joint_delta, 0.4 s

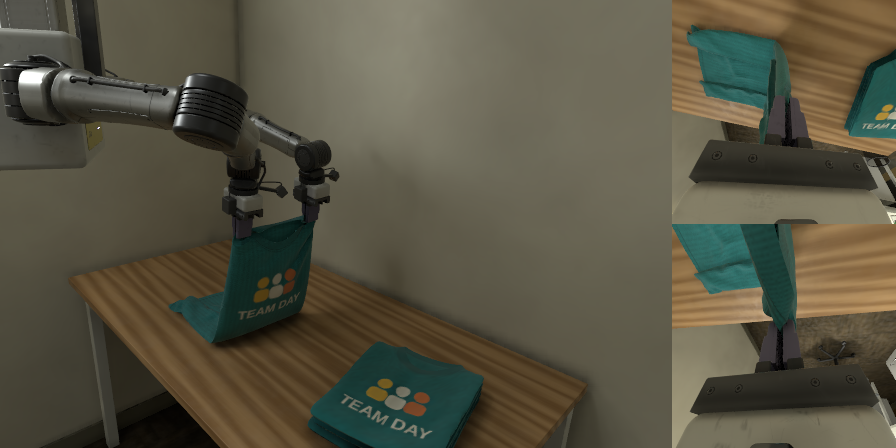R joints 89 43 -115 119 80 -62 52, 410 -159 341, -5 12 -99, 42 -90 -13, 4. L joints 82 -9 -105 46 89 -81 -99, 608 -65 341, 1 15 -99, 42 -90 -13, 4. Torso joints 551. Base. Camera 286 -1232 690, 31 91 -29, 95 -31 3

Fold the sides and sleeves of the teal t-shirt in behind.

R462487486469458515502499 L461480494449482538480501 T501 B500500500
